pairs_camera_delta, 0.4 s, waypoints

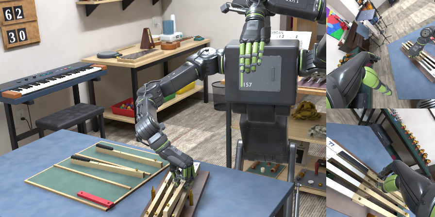R 64 249 1396, 5 97 24, 97 1 -24, 8, tips 15 35 125, 20 58 127, 4 57 125, -10 40 66, -22 39 59. L 267 -140 1339, 6 95 32, 32 -32 89, 96, tips 15 12 123, 21 -106 124, 4 -106 125, -13 -107 122, -28 -104 102. Base. Camera 1556, -5 -95 -32

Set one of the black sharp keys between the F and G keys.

R: position x=-1 y=+0 z=+0 grip=+9 thumb thumb_x=+0 thumb_y=-5 thumb_z=+0 index index_x=-1 index_y=+6 index_z=+0 middle middle_x=+0 middle_y=+6 middle_z=+0 ring ring_x=+0 ring_y=+0 ring_z=+0 little little_x=+0 little_y=+0 little_z=+0 | L: position x=+0 y=+0 z=+0 rotation rx=+0.0 ry=+0.0 rz=+0.1 | base forward=+0 left=+0 turn_left=+0.0
